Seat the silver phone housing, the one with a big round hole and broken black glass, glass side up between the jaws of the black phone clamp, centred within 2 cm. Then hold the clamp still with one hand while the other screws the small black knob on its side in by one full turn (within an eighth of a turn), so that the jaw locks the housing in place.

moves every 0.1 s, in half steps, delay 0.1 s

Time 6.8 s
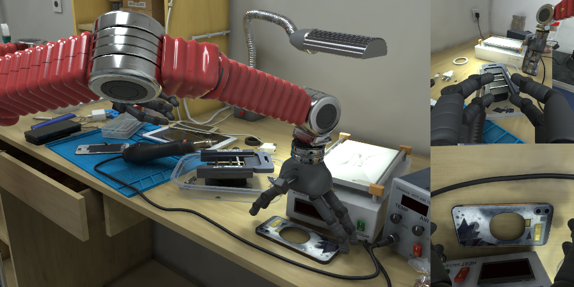C522 R545612424500600500424500565126t518404631i518597632m482597632r482403632e474525392 L476574489591531474474496404024t518520647i518480647m482480647r482520646e368556566

R500504500
R500504500
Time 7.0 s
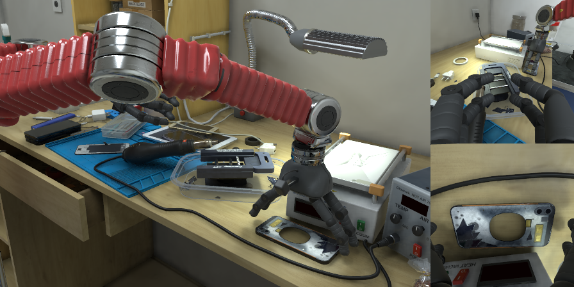C522 R545612424500600500424500565126t518404631i518597632m482597632r482403632e474525393 L476574489591531474474496404024t518520647i518480647m482480647r482520646e368556566

R500506500
R500506500
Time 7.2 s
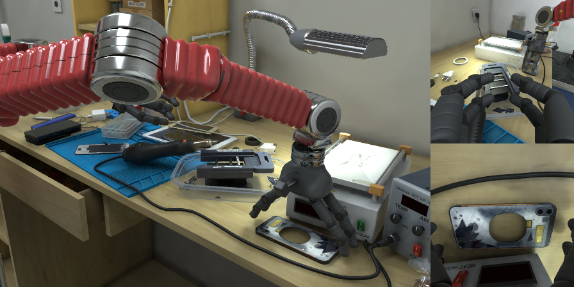C522 R545613424500600500424500565126t518404631i518597632m482597632r482403632e474526393 L476574489591531474474496404024t518520647i518480647m482480647r482520646e368556566

R499508498
R499508498
